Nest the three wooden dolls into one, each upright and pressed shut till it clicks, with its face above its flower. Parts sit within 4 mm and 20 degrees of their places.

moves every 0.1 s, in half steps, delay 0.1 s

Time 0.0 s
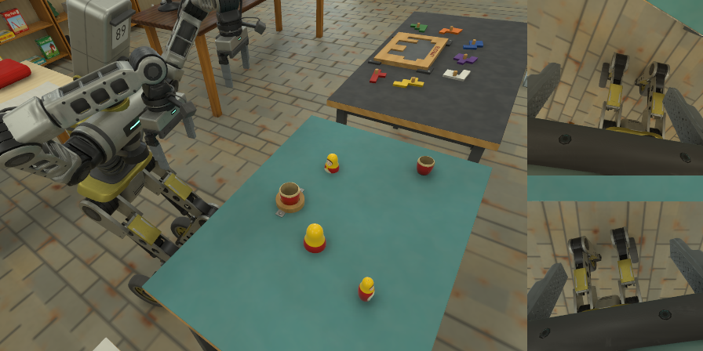C543 R437621403500600500462500408110e375580369 L470615481500600500462500408110e439578543

hold
B504500499
B513500495
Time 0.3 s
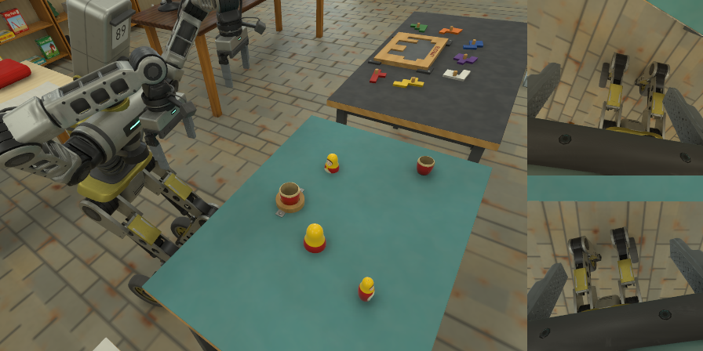C543 R437621403500600500462500408110e375580369 L470615481500600500462500408110e439578543

B526500489
B539499484
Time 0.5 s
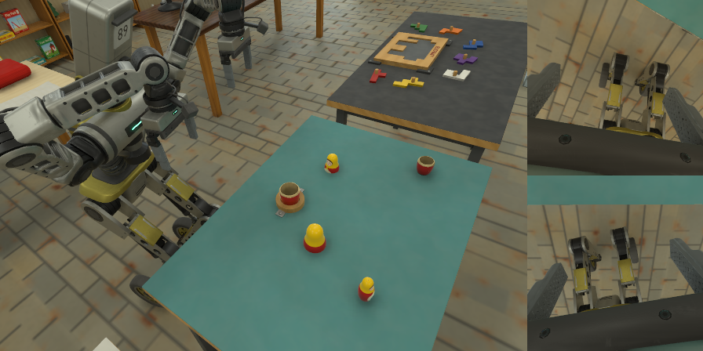C543 R440621401500600500461500408110e376580368 L473615478500600500461500408110e441578542

B549499481
B556499479
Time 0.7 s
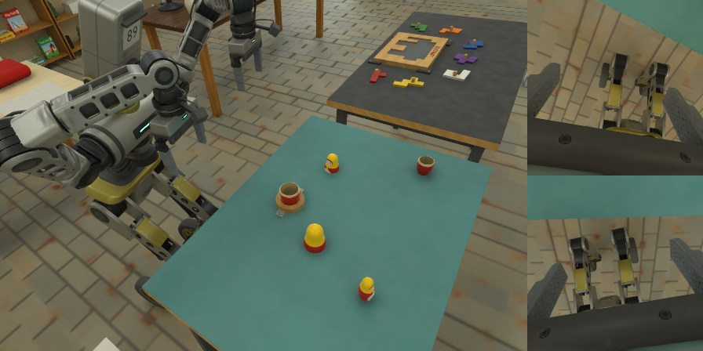C543 R447621395500600500458500409110e381580365 L482615472500600500458500409110e450578537

B560499477
B561499475
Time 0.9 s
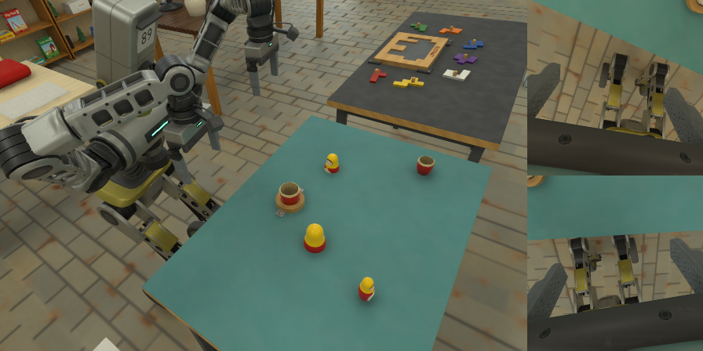C543 R456621387500600500455500411110e389580359 L494615462500600500455500411110e464578529

B559499476
B555499478
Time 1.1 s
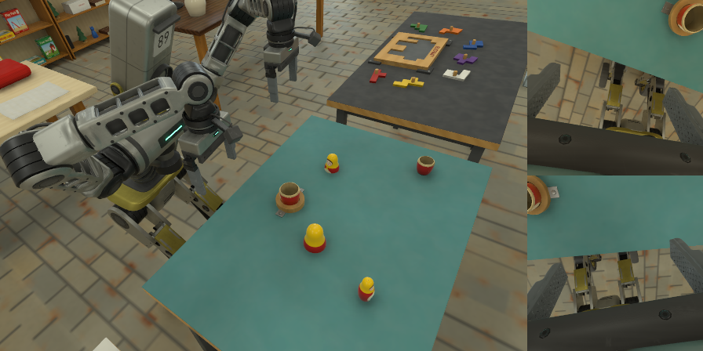C543 R465621378500600500452500412110e397580353 L507615452500600500452500412110e478578520

B547499481
B537499485
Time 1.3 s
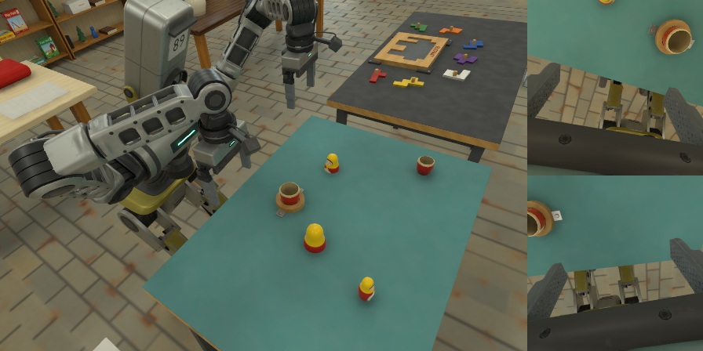C543 R473621370500600500449500414110e405580347 L517616442500600500449500414110e492578511

B525499490
B513500495
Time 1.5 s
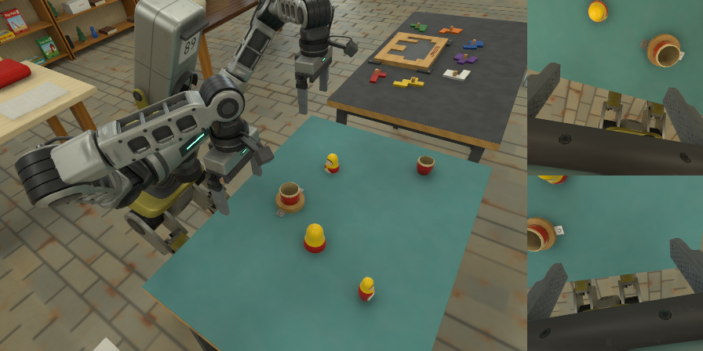C543 R478621364500600500447500415110e410580342 L523616436500600500447500415110e501578504

B503500495
B499500486
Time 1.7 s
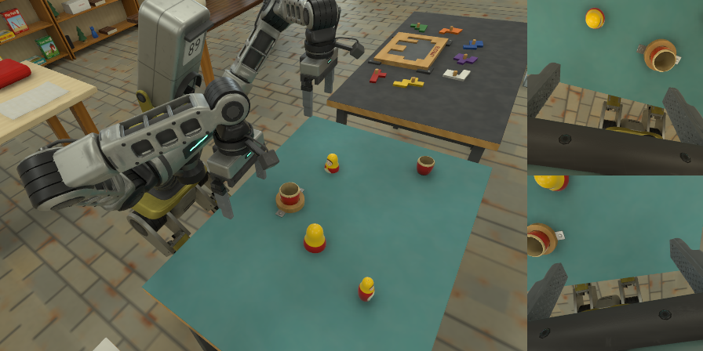C543 R479621363500600500447500415110e412580341 L525616434500600500447500415110e504578501

B500500471
L500500497 B502500457
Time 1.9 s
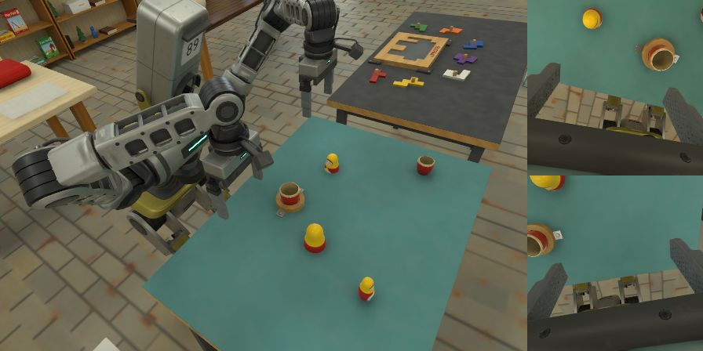C543 R476621362500600500444500417110e410580341 L524615432500600500444500417110e505578500

R500500497 B503500446
R499500499 B503500437
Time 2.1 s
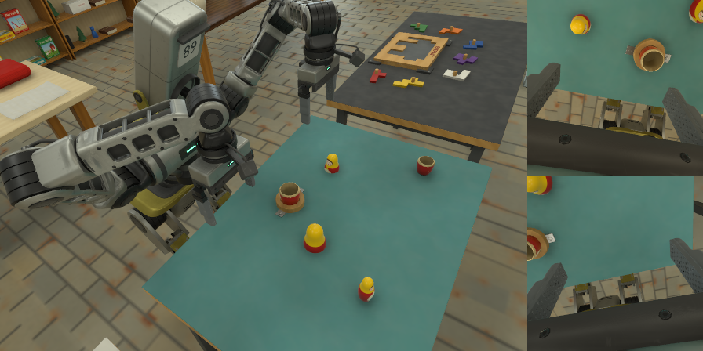C543 R471621357500600500438500421110e403580341 L523615423500600500438500421110e509578494

R497500500 L499500499 B503500431
B503500428
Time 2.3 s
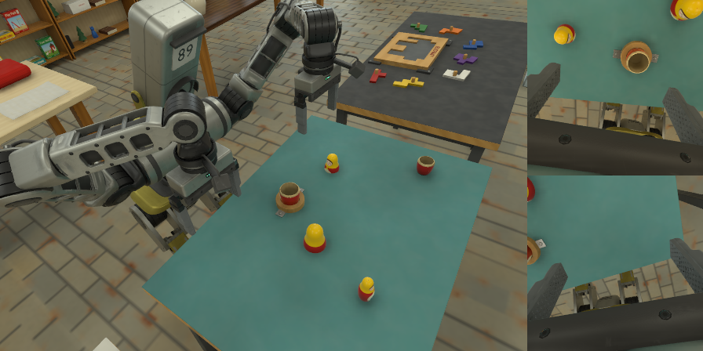C543 R462621352500600500431500428110e394580343 L521615412500600500431500428110e513578485

B503500429
B503500433
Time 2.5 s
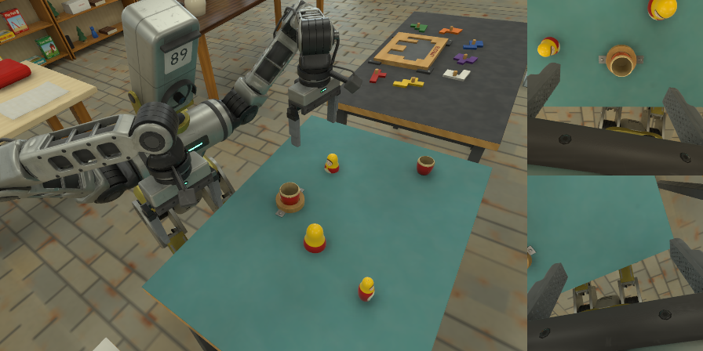C543 R452621347500600500423500436110e383580346 L518615400500600500423500436110e518578473

B503500439
B502500448
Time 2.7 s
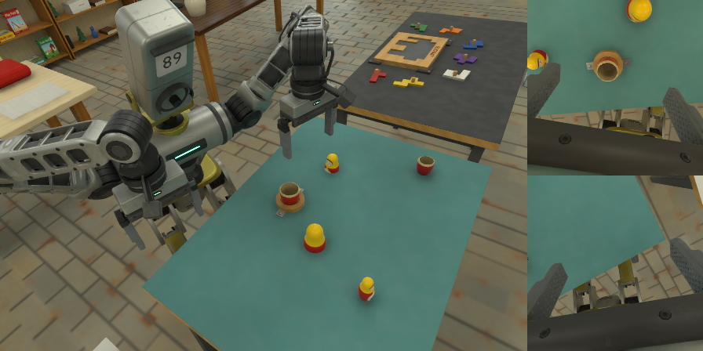C543 R444621345500600500418500442110e374580350 L514615393500600500418500442110e521578462

B501500460
B501500474
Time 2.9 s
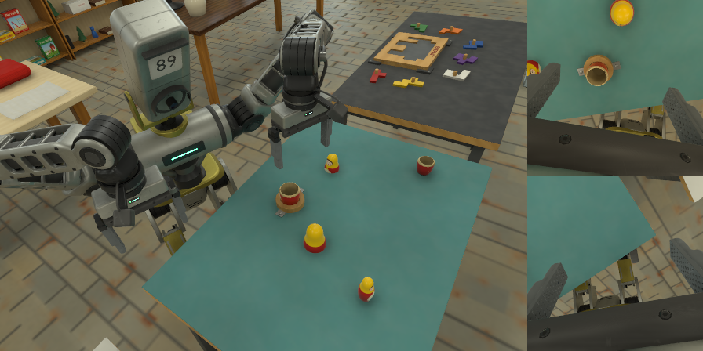C543 R435621342500600500413500451110e366580353 L509615383500600500413500451110e523578453

R503500500 L501500501 B501500489
hold
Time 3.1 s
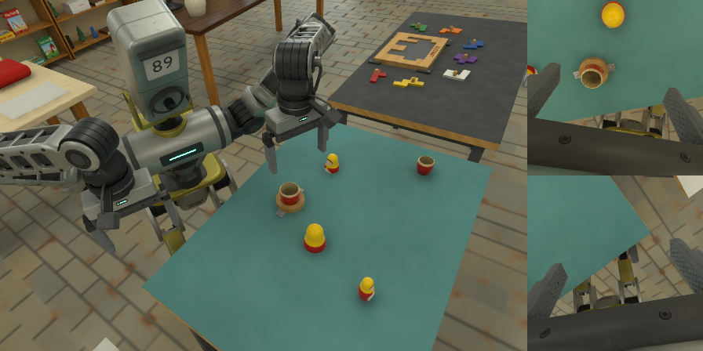C543 R432621341500600500411500454110e363580356 L507615380500600500411500454110e523578448

L503500503
hold
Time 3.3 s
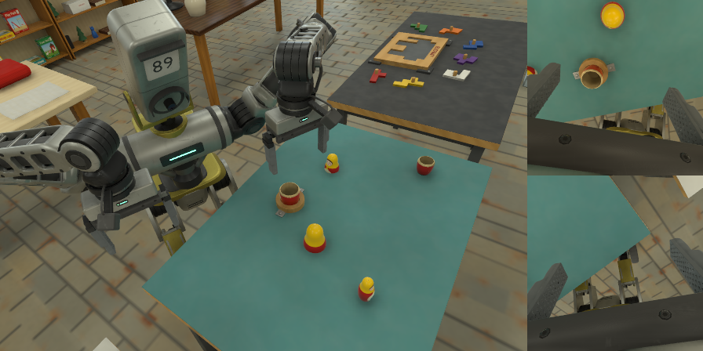C543 R432621341500600500411500454110e363580356 L508615380500600500411500454110e523578448

L500500500
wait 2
L506508492500512500460e512512489
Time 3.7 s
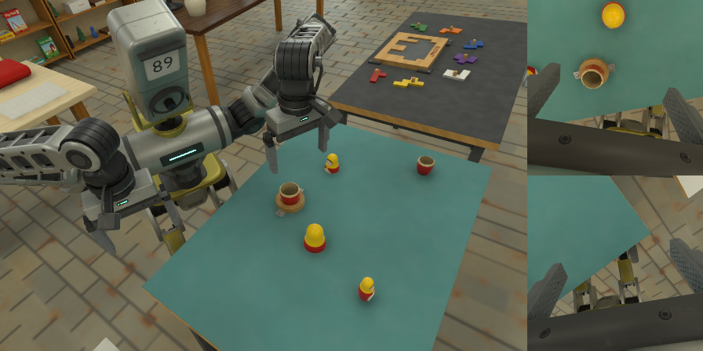C543 R432621341500600500411500454110e363580356 L508615380500600500411500454110e523578448

L513516482500530500460e523524478
L522528468500552500460
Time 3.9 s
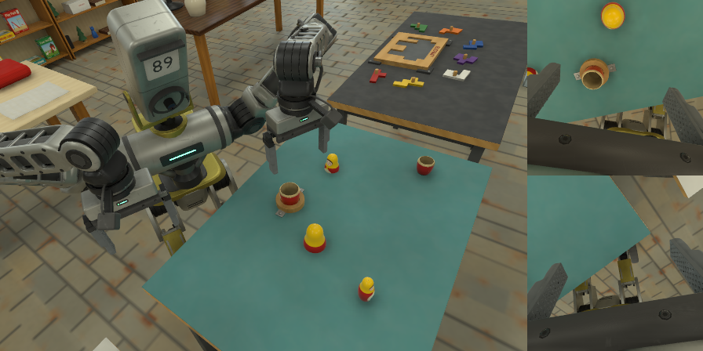C543 R432621341500600500411500454110e363580356 L508616380500600500410500457108e524579447

L530540456500570500476
L534548449500582500500e514528459
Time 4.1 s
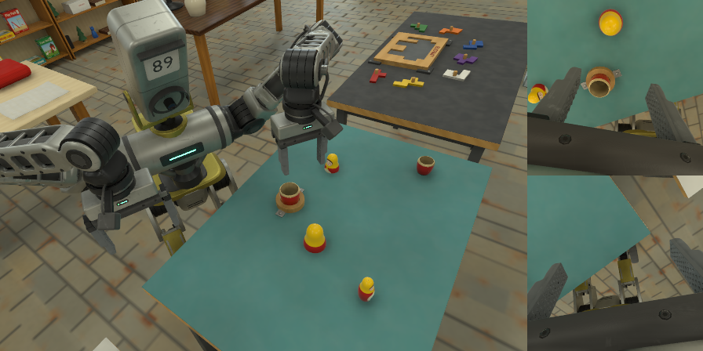C543 R432621341500600500411500454110e363580356 L510619376500600500403500475069e527582444

L537548446500586500500e509526459
L537548446499588499500e511532457
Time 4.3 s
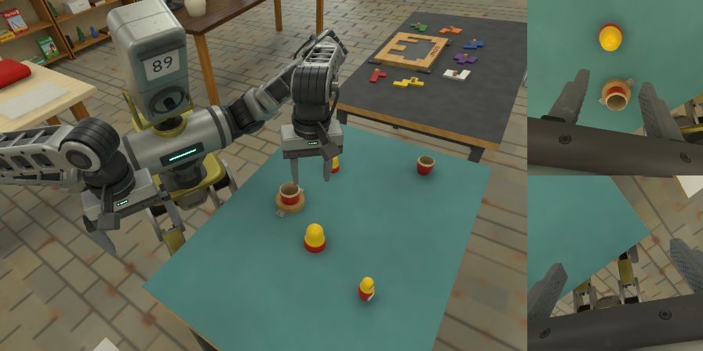C543 R432621341500600500411500454110e363580356 L514624371500600500400500505053e529586439

L537548446499588499500e511536457
L537548446500588500500e507536455
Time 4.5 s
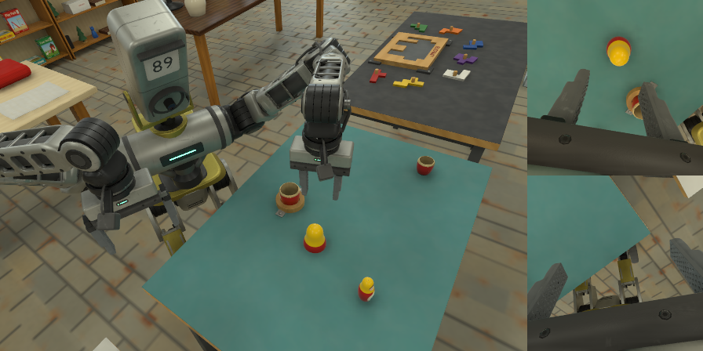C543 R432621341500600500411500454110e363580356 L518629365500600500407500538053e530589434

L536548445500588500500e503536453
L537550446499588499500e502538455
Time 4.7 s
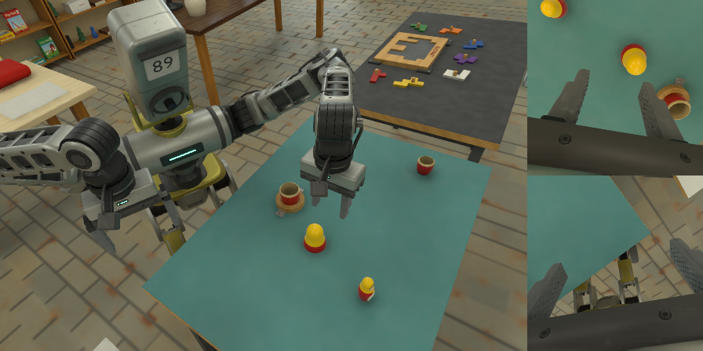C543 R432621341500600500411500454110e363580356 L523635359500600501425500566053e531593429

L536550447499588499500e497538453
L536548447500588500500e492538453
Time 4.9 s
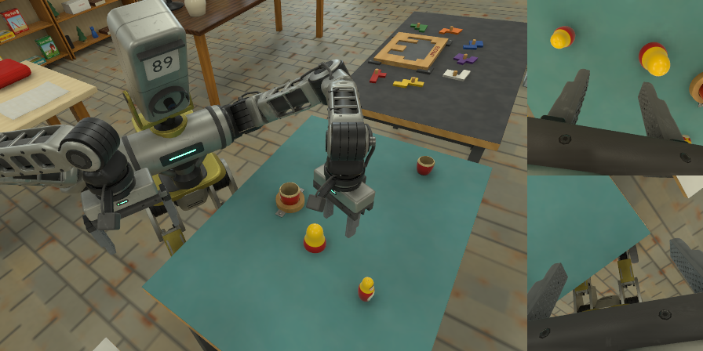C543 R432621341500600500411500454110e363580356 L527640353500600500451500587053e531598423

L537548446500588500500e486540447
L536548447497586500500e485540449
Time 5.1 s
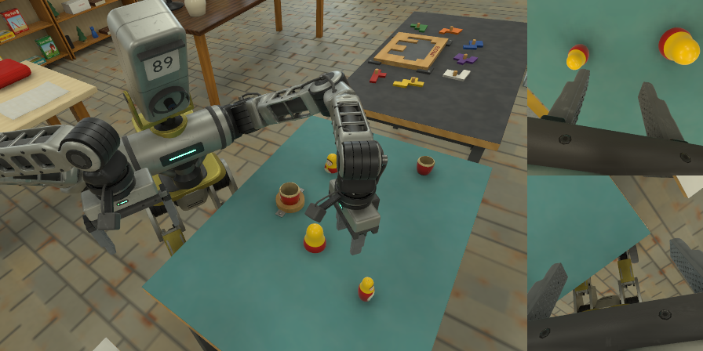C543 R432621341500600500411500454110e363580356 L531646347500600501482499598053e530602418

L533544450497580500500e478536450
L524532464499560499500
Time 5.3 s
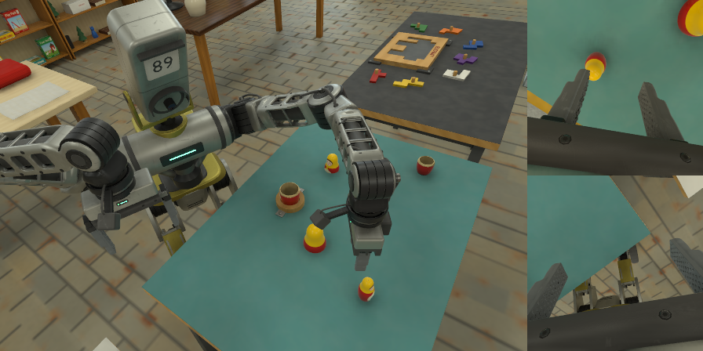C543 R432621341500600500411500454110e363580356 L535651341500600500515500599053e528606412

L515520478499538499500
L507508490499518499500
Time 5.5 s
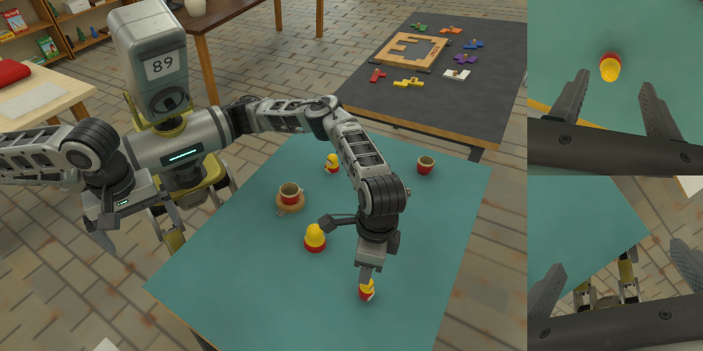C543 R432621341500600500411500454110e363580356 L538655337500600500538500592053e526610407

L503500497500506500500
hold
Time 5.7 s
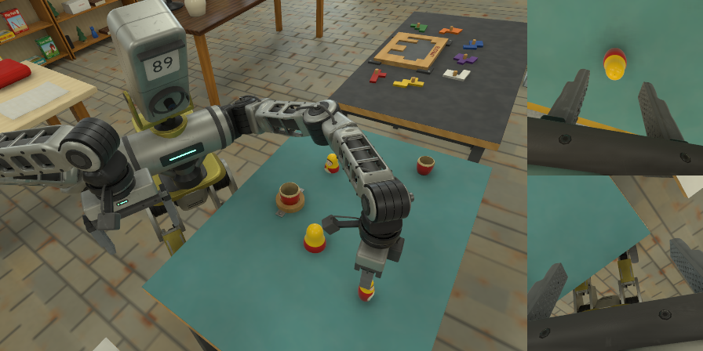C543 R432621341500600500411500454110e363580356 L539656335500600500545500589053e525611406

hold
L500514500
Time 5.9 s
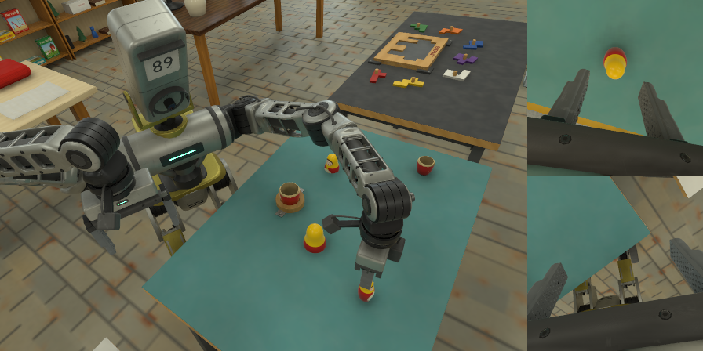C543 R432621341500600500411500454110e363580356 L539656335500600500546500589053e525611405

L503528500
L503542500
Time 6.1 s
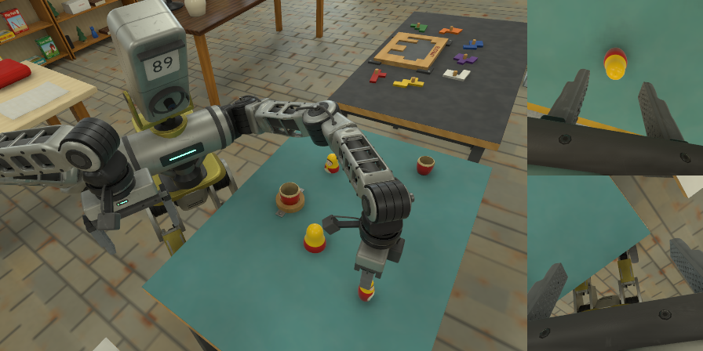C543 R432621341500600500411500454110e363580356 L539657335500600500546500589053e525612406

L503548500
L501544501
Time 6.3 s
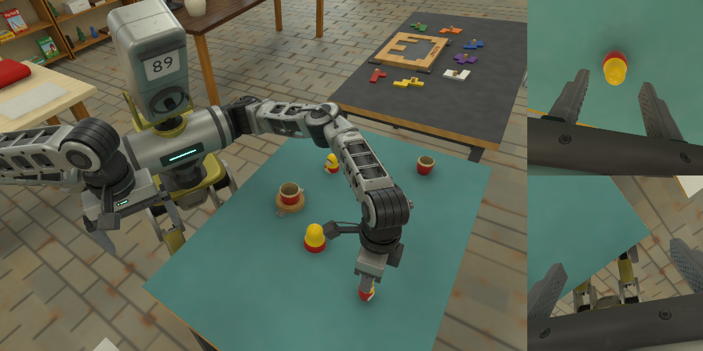C543 R432621341500600500411500454110e363580356 L539662335500600500546500589053e526614406

L500532500500500500460
L500518500500500500460
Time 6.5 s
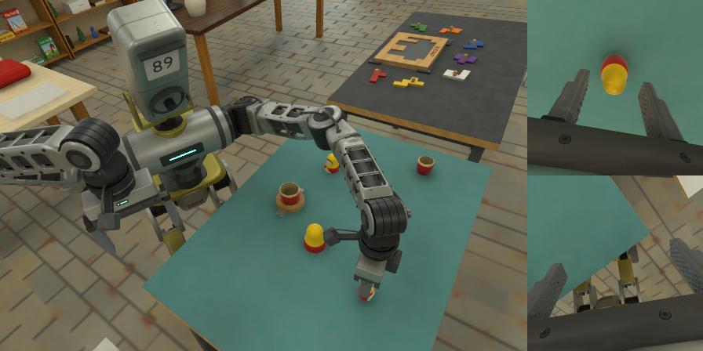C543 R432621341500600500411500454110e363580356 L539667336500600500546500589053e528616407

L500506500500500500464
hold
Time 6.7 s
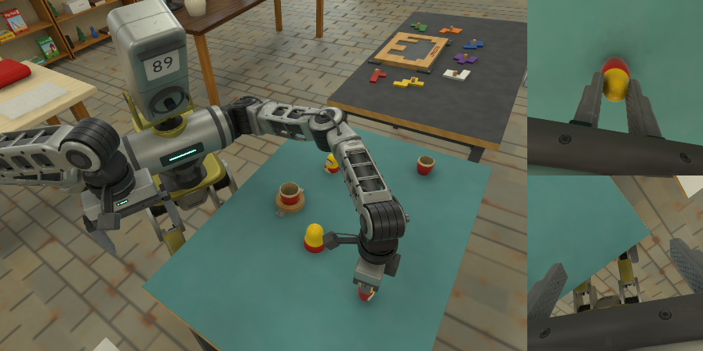C543 R432621341500600500411500454110e363580356 L539669335500600500546500589024e528617407

L500500500
L501488501500498500500
L507474510500490500500
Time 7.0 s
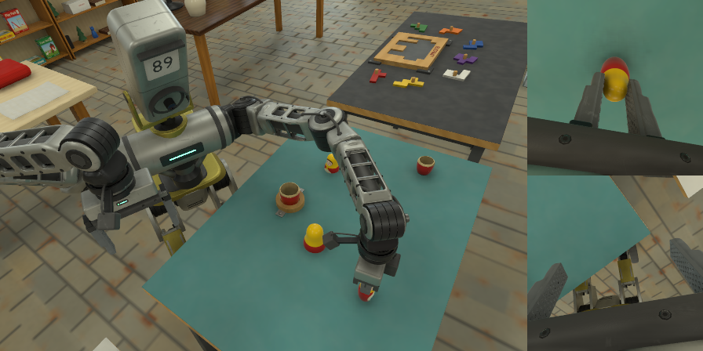C543 R432621341500600500411500454110e363580356 L539669335500600500546500589024e528617407

L526468536500466500500e521474538
L543474561500444500500e539474562
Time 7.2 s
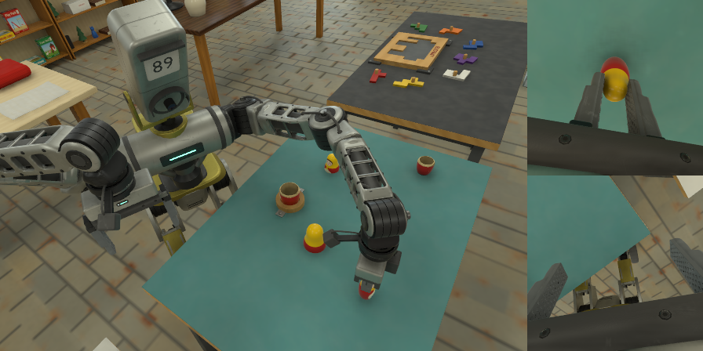C543 R432621341500600500411500454110e363580356 L540666336500600500543500590024e529616407

L552482577500430500500e545480575
L556488584500424500500e544486579
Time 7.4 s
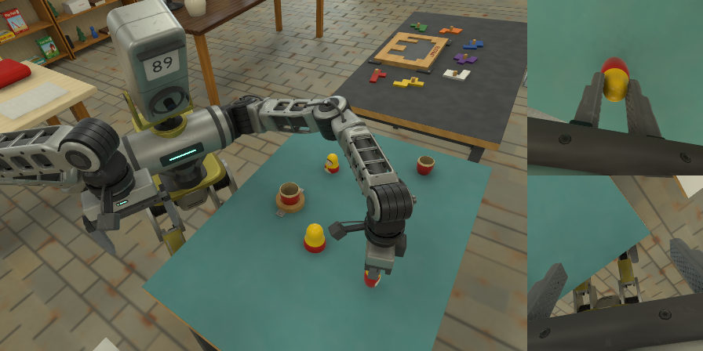C543 R432621341500600500411500454110e363580356 L544663343500600500523500597024e533612414

L556488584500422500500e538490579
L558488583501422501500e530494576
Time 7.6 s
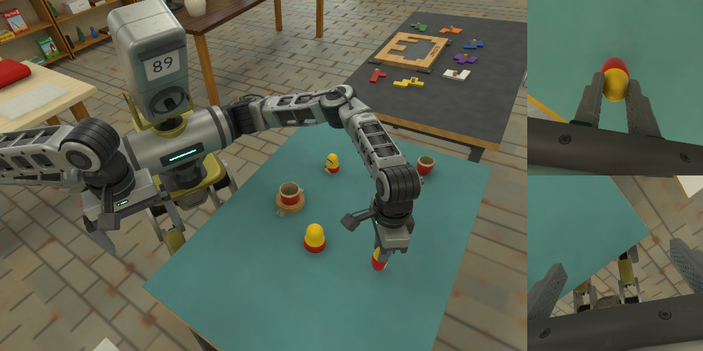C543 R432621341500600500411500454110e363580356 L551662352500600499494501600024e538611423

L558490583501422501500e524498573
L556490584500422500500e521500573
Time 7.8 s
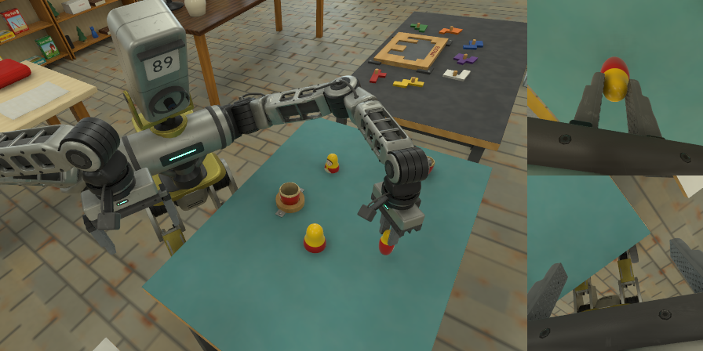C543 R432621341500600500411500454110e363580356 L557660361500600500465500594024e541610432

L556490584500422500500e517502571
L556490584501422501500e513506564
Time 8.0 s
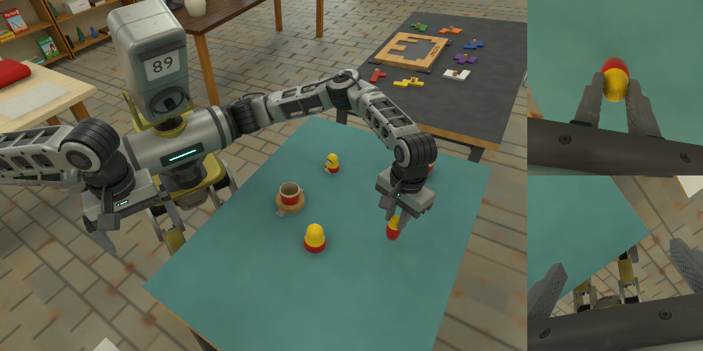C543 R432621341500600500411500454110e363580356 L563660371500600499439501579024e544610440

L559492584503424500500e509508560
L558490583501424499500e506510560
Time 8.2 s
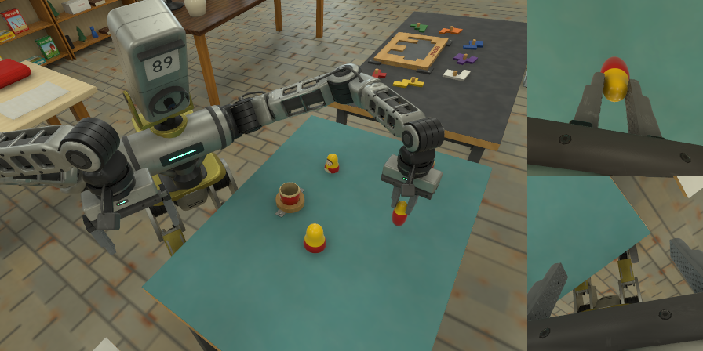C543 R432621341500600500411500454110e363580356 L570658380500600499418500557024e545611448

L556490584500422500500e505512555
L556492584500422500500e502512550
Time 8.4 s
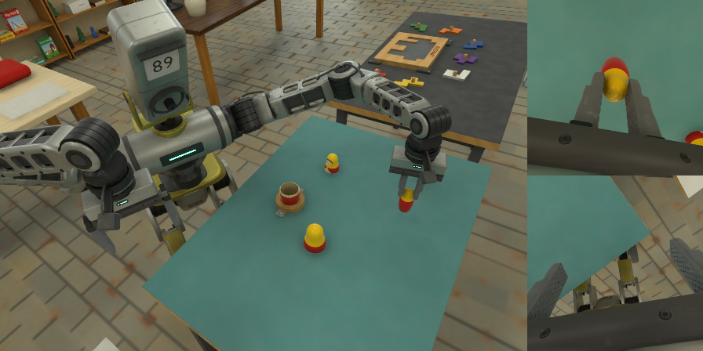C543 R432621341500600500411500454110e363580356 L576657389500600500405500531024e546612455

L558494583500422500500e501514545
L558492583500422500500e502512537
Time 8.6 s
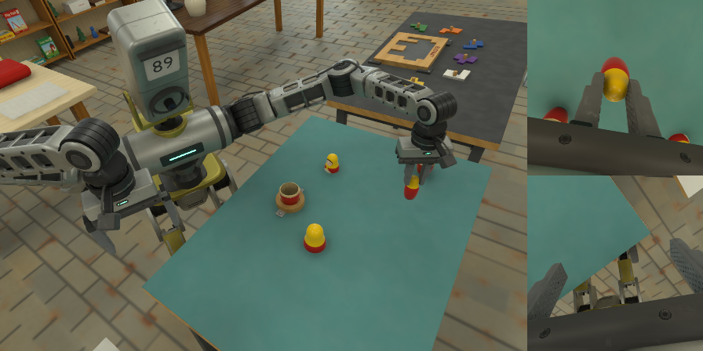C543 R432621341500600500411500454110e363580356 L583657399500600499400500502024e547613461

L558492586501422499500
L556492584503424500500
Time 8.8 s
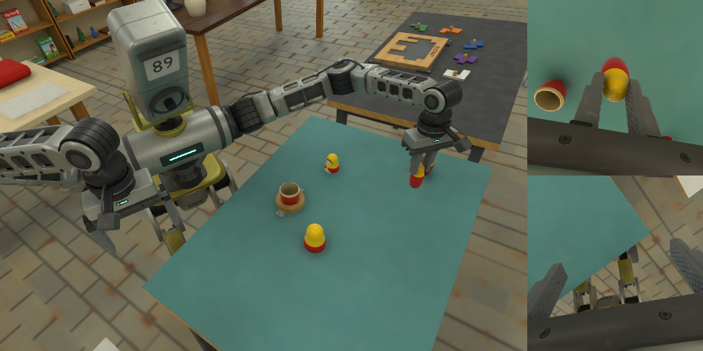C543 R432621341500600500411500454110e363580356 L589656408500600499404500472024e547615465

L555494580500426500500
L553494574500430500500
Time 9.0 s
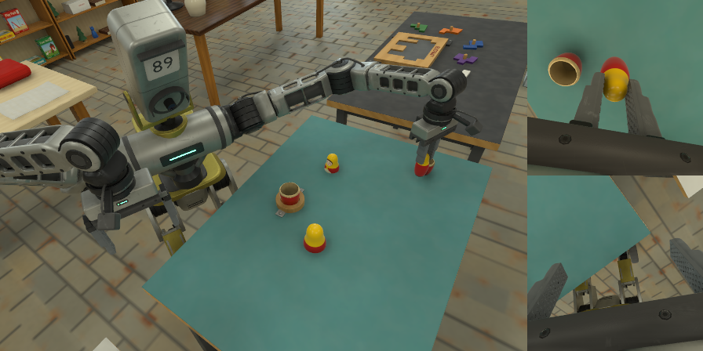C543 R432621341500600500411500454110e363580356 L595655418500600500417500445024e546616468

L539496557500448500500
L524496535501468499500
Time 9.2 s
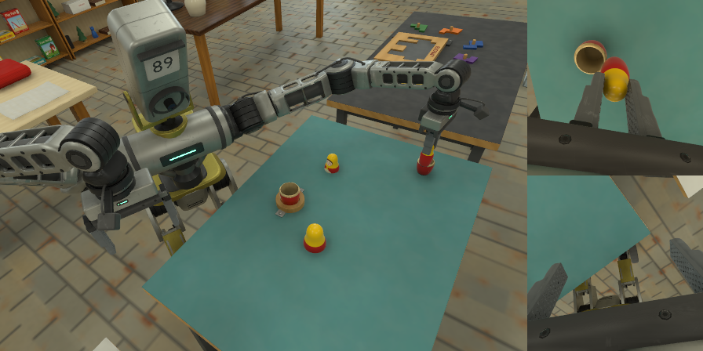C543 R432621341500600500411500454110e363580356 L601654426500600499435499424024e546617470

L511498515501484499500
L503498503
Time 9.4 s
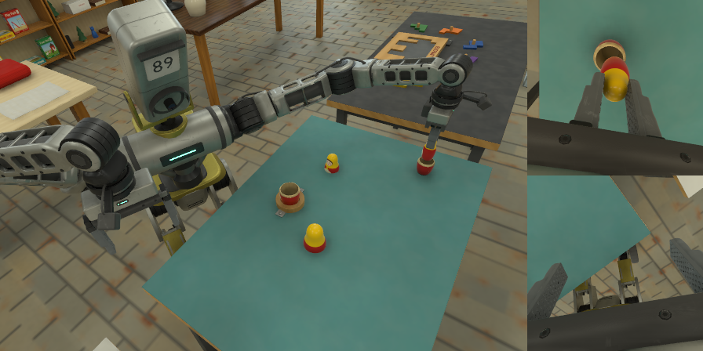C543 R432621341500600500411500454110e363580356 L604654430500600500445500416024e546618470

L500500500
hold
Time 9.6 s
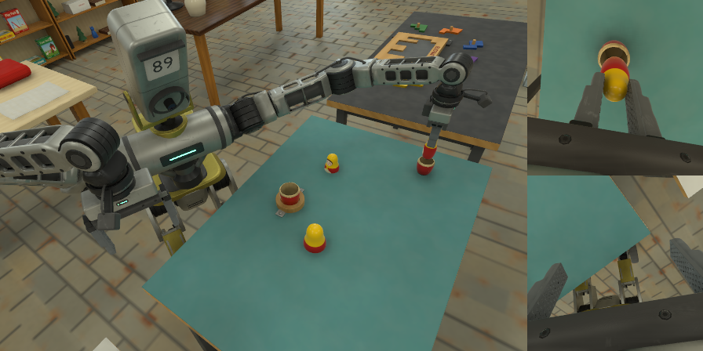C543 R432621341500600500411500454110e363580356 L604654431500600500448500415024e546617470

L500500500500504500500
L500502500500512500500
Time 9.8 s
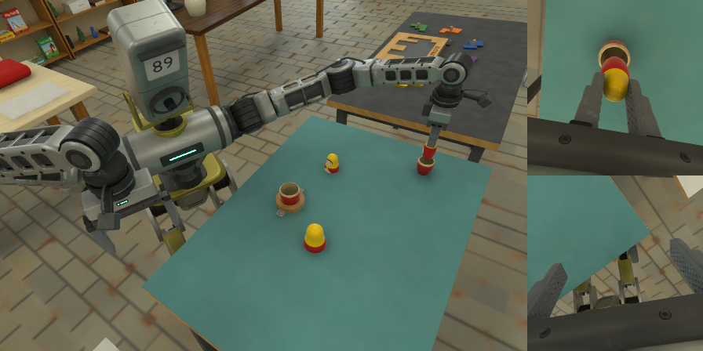C543 R432621341500600500411500454110e363580356 L604654431500600500447500415024e546618470

L501504499500524500500
L501508499500546500500e499496501
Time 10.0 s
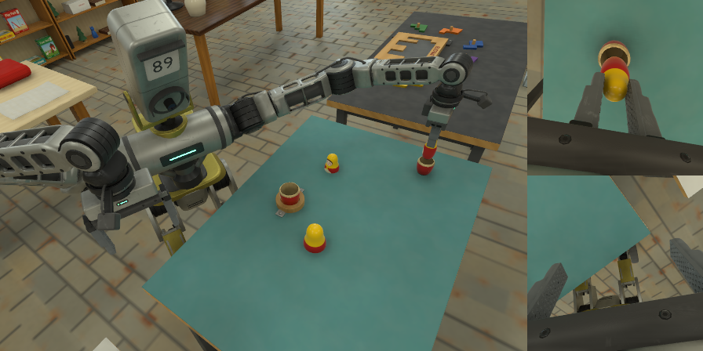C543 R432621341500600500411500454110e363580356 L604654431500600500442500419024e546618470

L500510500500564500500
L500514500500568500500
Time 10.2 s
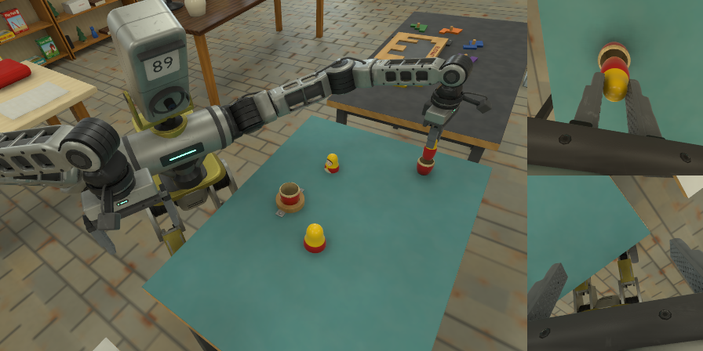C543 R432621341500600500411500454110e363580356 L605655431500600500426500432024e546617470

L501520501500560500500
L500532500500536500500
